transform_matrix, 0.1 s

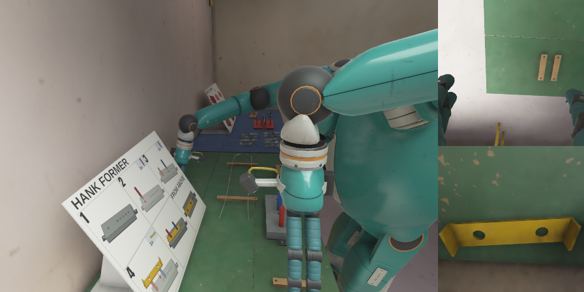R 649 -47 21, 25 5 -97, -16 99 1, 126, tips 0 -95 132, 12 94 134, -12 94 134. L 284 509 203, -1 0 -100, 0 -100 0, 126, tips 0 75 145, 12 -74 147, -12 -74 147. Base. Camera 343 857 494, 14 -93 -33, -99 -14 -3
right matrix: -0.954 -0.164 0.252 0.649 -0.157 0.987 0.047 -0.047 -0.257 0.006 -0.966 0.021; gripper: 0.126; thumb: 0.000 -0.095 0.132; index: 0.012 0.094 0.134; middle: -0.012 0.094 0.134
left matrix: 1.000 0.002 -0.008 0.284 0.002 -1.000 0.004 0.509 -0.008 -0.004 -1.000 0.203; gripper: 0.126; thumb: 0.000 0.075 0.145; index: 0.012 -0.074 0.147; middle: -0.012 -0.074 0.147
base: 0.000 0.000 0.000

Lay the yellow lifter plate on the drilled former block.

right matrix: -0.953 -0.163 0.255 0.650 -0.156 0.987 0.047 -0.048 -0.259 0.005 -0.966 0.015; thumb: 0.000 -0.091 0.134; index: 0.012 0.092 0.134; middle: -0.012 0.092 0.134
left matrix: 1.000 0.001 -0.008 0.284 0.002 -1.000 0.004 0.509 -0.008 -0.004 -1.000 0.203
